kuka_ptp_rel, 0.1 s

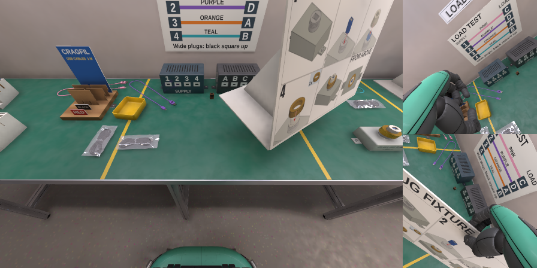R joints 145 41 -98 58 113 -102 -15, 559 -287 379, -23 -17 -96, 76 58 -29, 0, tips 16 47 122, 23 59 125, 4 58 124, -11 43 55, -22 42 51. L joints 136 29 -61 78 79 -115 45, 506 132 469, 0 0 -100, -100 0 0, 11, tips 18 -28 107, 18 -65 107, 6 -43 74, -10 -40 66, -21 -39 60. Torso joints 155. Base. Head 0 35. Camera 192 0 390, 65 0 -76, 0 -100 0

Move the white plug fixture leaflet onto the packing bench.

R: PTP_REL {A1 0.19, A2 0.40, A3 0.06, A4 0.54, A5 0.02, A6 -0.03, A7 0.19}
L: PTP_REL {A1 0.14, A2 -0.02, A3 0.09, A4 0.24, A5 0.10, A6 -0.18, A7 0.24}
L: GRIP(11.7)
SET_base({forward -7.3, left -2.1, turn_left -1.05})
